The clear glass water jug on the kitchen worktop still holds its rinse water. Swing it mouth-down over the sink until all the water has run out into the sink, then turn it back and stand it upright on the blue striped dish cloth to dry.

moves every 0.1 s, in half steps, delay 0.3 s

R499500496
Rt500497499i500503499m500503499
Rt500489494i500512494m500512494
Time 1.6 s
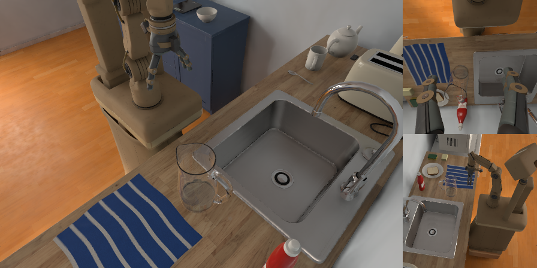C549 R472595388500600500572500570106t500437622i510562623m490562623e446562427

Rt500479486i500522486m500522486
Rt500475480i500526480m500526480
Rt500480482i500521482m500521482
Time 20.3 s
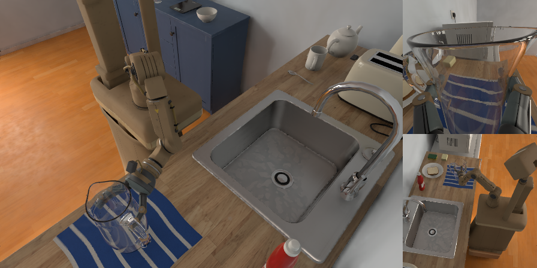C549 R442644314449515415414500551095t500447623i510555623m490558622e459590388

hold
hold
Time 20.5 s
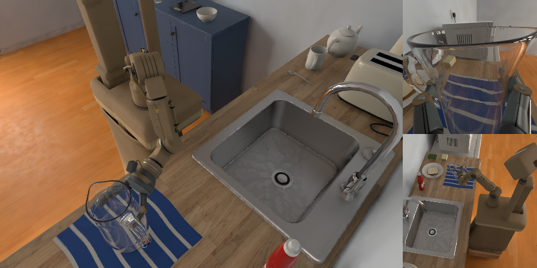C549 R442644314449515415414500551095t500447623i510555623m490558622e459590388

R500500500t500525501i500481502m500480503
Rt500508502i500494502m500493502
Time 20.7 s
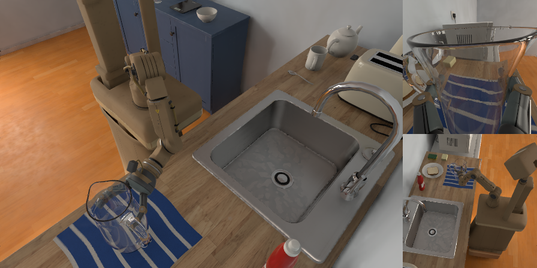C549 R442644314449514415414500551095t500447623i510555623m490558622e460590388

Rt500499500i500501500m500501500
Rt500499500i500501500m500501500
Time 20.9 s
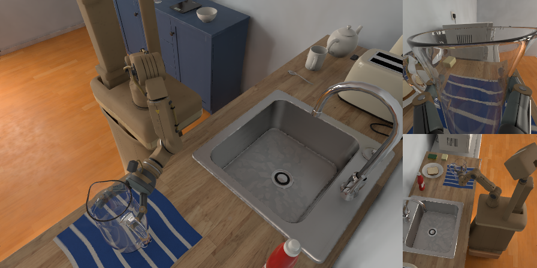C549 R442644314449514415414500551095t500447623i510555623m490558622e460591388

Rt500499500i500501500m500501500
Rt500498500i500502500m500502500
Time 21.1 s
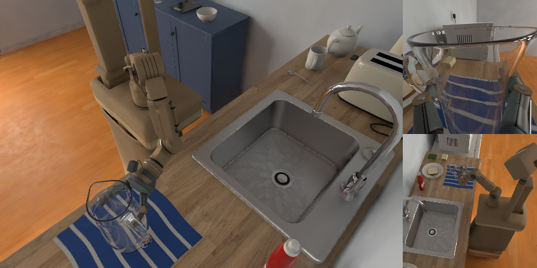C549 R442644314449514415414500551097t500446623i510556623m490558622e460591388

Rt500494500i500506500m500505500
Rt500489497i500510498m500510497
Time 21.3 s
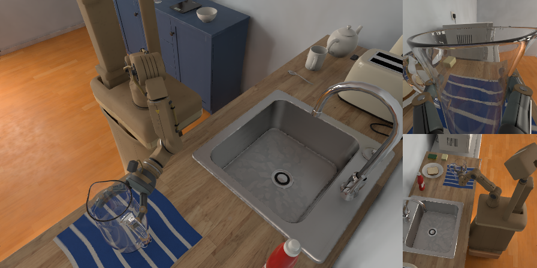C549 R442644314449514415414500551100t500444623i510557622m490560622e460591388

Rt500487495i500511496m500510496
Rm500505497
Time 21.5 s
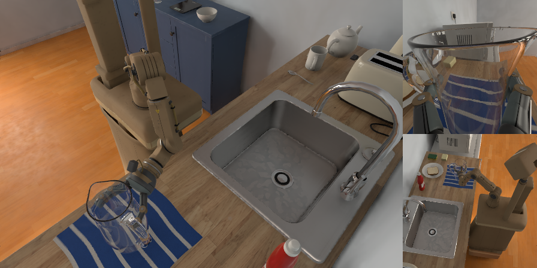C549 R442644314449514415414500551103t500443623i510559622m490561622e460591388

hold
hold
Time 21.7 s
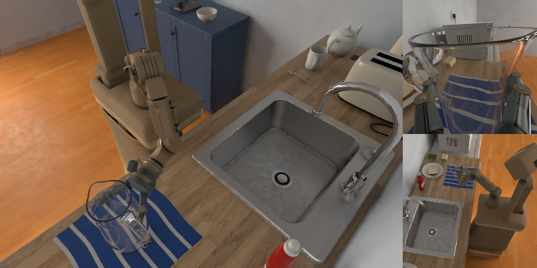C549 R442644314449514415414500551106t500436621i510565621m490567621e460591388

hold
hold
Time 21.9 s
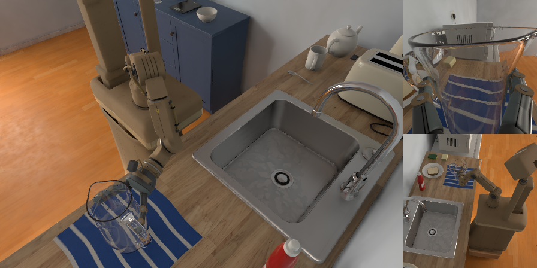C549 R442644314449514415414500551106t500430618i510570619m490570619e460591388

R500500500
R505500507
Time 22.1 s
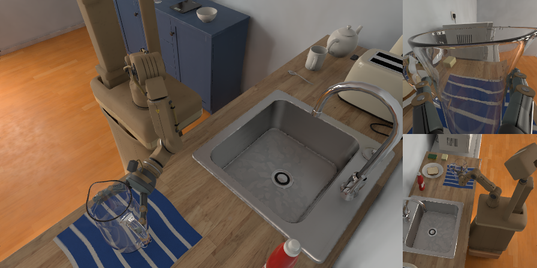C549 R442644314449514415414500551106t500428618i510571619m490570618e460591388

R512500515
R524500529
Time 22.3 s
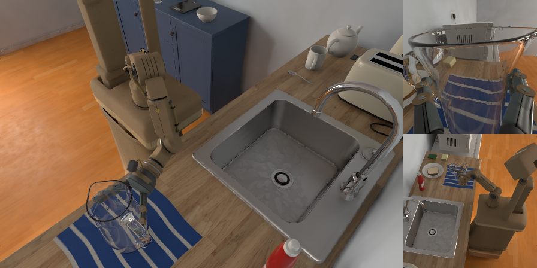C549 R442644314449514415414500551106t500428618i510571618m490570618e460591388

R536498544
R548498557
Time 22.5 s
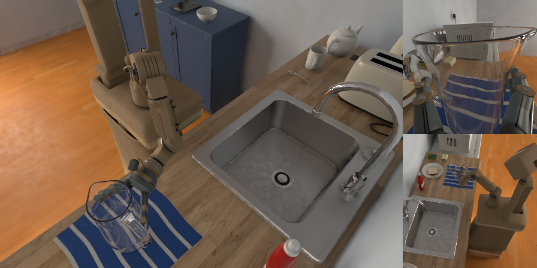C549 R443644315449514415414500551106t500428618i510571618m490570618e460590389

R555498564
R558498567
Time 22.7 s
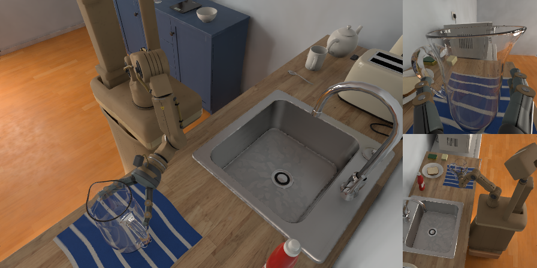C549 R446644319449514415414500551106t500428618i510571618m490570618e462590390

R554498563
R540498547
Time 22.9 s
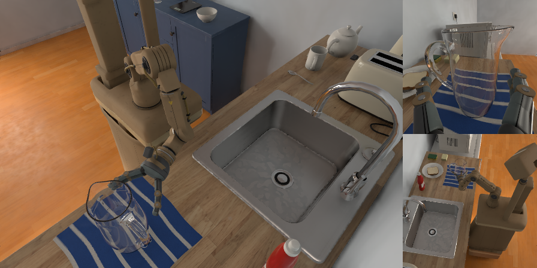C549 R451643326449514415414501551106t500428618i510571618m490570618e466588393

R524498529
R511500513
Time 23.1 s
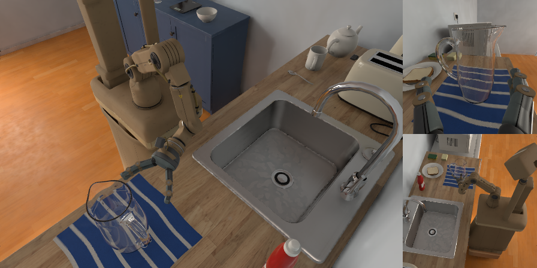C549 R458643334450514415414500551106t500428618i510571618m490570618e471587397

hold
hold
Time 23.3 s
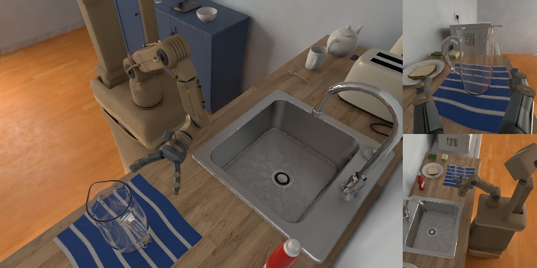C549 R462643339449514415414500551106t500428618i510571618m490570618e474586401

hold
hold
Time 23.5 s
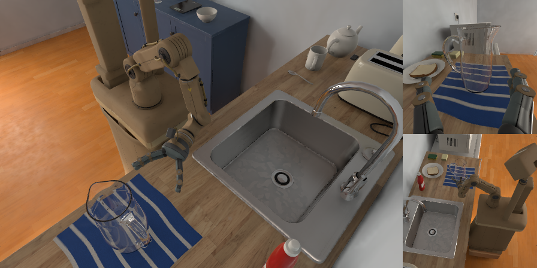C549 R463643340449514415414500551106t500428618i510571618m490570618e475586402

hold
R499502496
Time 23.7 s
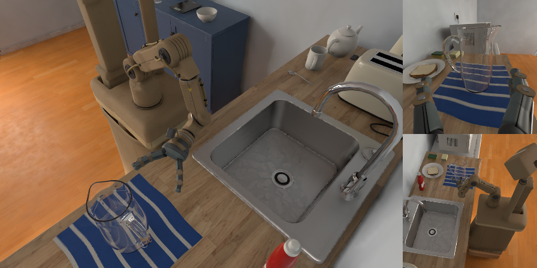C549 R463643340449514415414500551106t500428618i510571618m490570618e475586402

R498502494
hold
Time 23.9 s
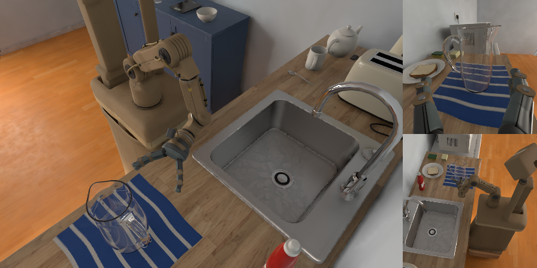C549 R463643340449514415414500551106t500428618i510571618m490570618e475586402

hold
hold
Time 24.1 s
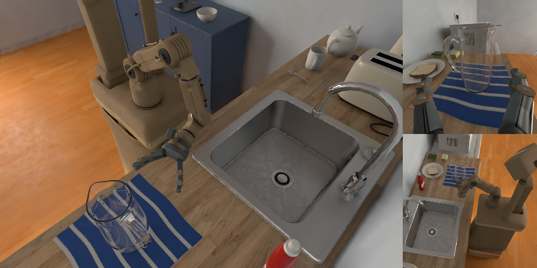C549 R463643339449514415414500551106t500428618i510571618m490570618e475586402

hold
hold
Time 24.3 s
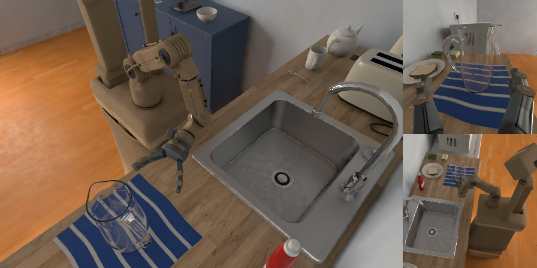C549 R462643339449514415414500551106t500428618i510571618m490570618e475586402

hold
hold
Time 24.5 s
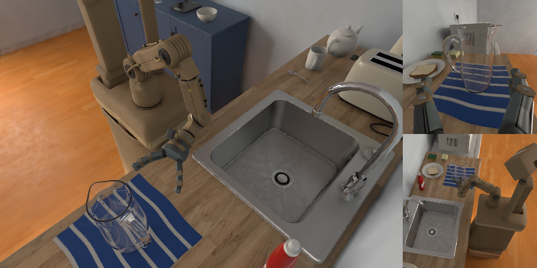C549 R462643339449514415414500551106t500428618i510571618m490570618e475586402

hold
hold
